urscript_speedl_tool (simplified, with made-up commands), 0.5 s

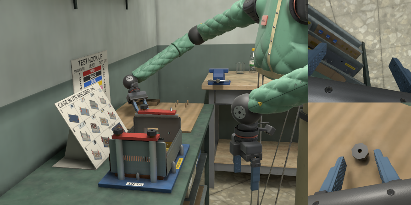R -83 530 1914, 35 71 -62, -87 0 -49, 50. L 252 480 963, 0 100 0, 18 0 -98, 110. Base. Camera 583, -1 24 97, 100 4 0

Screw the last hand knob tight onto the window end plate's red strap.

right: speedl(in_tool([0.025, -0.001, -0.040, 0.00, 0.00, 0.00]), a=5)
right: rq_move(140)
left: speedl(in_tool([0.000, 0.000, 0.000, 0.00, 0.00, 0.00]), a=5)
left: rq_move(0)
set_base([0.000, 0.000, 0.000])
